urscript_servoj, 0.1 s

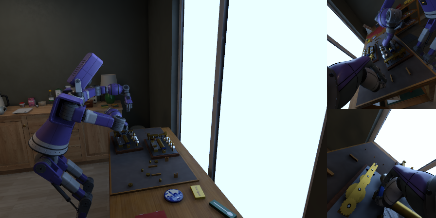R joints 95 -4 -94 100 31 -99 96, 407 162 83, 0 -4 -100, 100 9 0, 16, tips 15 25 124, 15 68 125, 7 45 62, -10 43 56. L joints 121 73 -95 68 128 -86 -87, 473 432 205, 0 0 -100, -17 99 0, 0, tips 15 -41 124, 23 -50 125, 6 -50 125, -10 -41 61. Torso joints 418. Base. Camera 317 -1503 748, 25 93 -27, 97 -26 0
servoj([1.6496, -0.0749, -1.6403, 1.7518, 0.5371, -1.7319, 1.6679]) # right
rq_move(212) # right
set_thumb([0.015, 0.025, 0.124]) # right
set_index([0.015, 0.068, 0.125]) # right
set_middle([0.007, 0.045, 0.062]) # right
set_ring([-0.010, 0.043, 0.056]) # right
servoj([2.1065, 1.2785, -1.6585, 1.1906, 2.2422, -1.5026, -1.5173]) # left
rq_move(255) # left
set_thumb([0.015, -0.041, 0.124]) # left
set_index([0.023, -0.050, 0.125]) # left
set_middle([0.006, -0.050, 0.125]) # left
set_ring([-0.010, -0.041, 0.061]) # left
set_torso([0.418])
set_base([0.000, 0.000, 0.0000])

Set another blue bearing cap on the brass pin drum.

servoj([1.6494, -0.0701, -1.6398, 1.7557, 0.5372, -1.7315, 1.6668]) # right
rq_move(252) # right
set_thumb([0.016, 0.039, 0.121]) # right
set_index([0.018, 0.054, 0.121]) # right
set_thumb([0.015, -0.045, 0.123]) # left
set_index([0.023, -0.048, 0.124]) # left
set_middle([0.006, -0.048, 0.124]) # left
set_base([0.000, 0.000, 0.0001])
